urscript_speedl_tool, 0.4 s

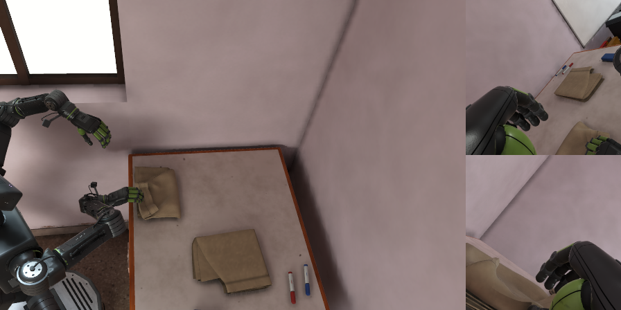R -230 1619 1035, 79 58 21, 55 -82 15, 29, tips 15 25 125, 21 69 125, 4 68 125, -12 68 122, -28 68 109. L -379 1292 1064, 32 94 -13, -88 35 33, 55, tips 15 -12 125, 21 -81 126, 4 -82 125, -12 -82 122, -28 -84 109. Base. Camera 1673, 10 77 63, 99 -13 0

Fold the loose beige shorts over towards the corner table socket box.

speedl(in_tool([0.001, -0.008, -0.012, 0.02, 0.00, 0.00]), a=5) # right
rq_move(181) # right
set_thumb([0.000, -0.003, 0.000]) # right
set_index([0.000, 0.004, 0.000]) # right
set_middle([0.000, 0.006, 0.000]) # right
set_ring([0.000, 0.008, 0.000]) # right
set_little([0.000, 0.009, -0.001]) # right
speedl(in_tool([0.000, 0.000, 0.000, 0.00, 0.00, 0.00]), a=5) # left
rq_move(110) # left
set_thumb([0.000, 0.000, 0.000]) # left
set_index([0.000, 0.000, 0.000]) # left
set_middle([0.000, 0.000, 0.000]) # left
set_ring([0.000, 0.000, 0.000]) # left
set_little([0.000, 0.000, 0.000]) # left
set_base([0.000, 0.000, 0.000])
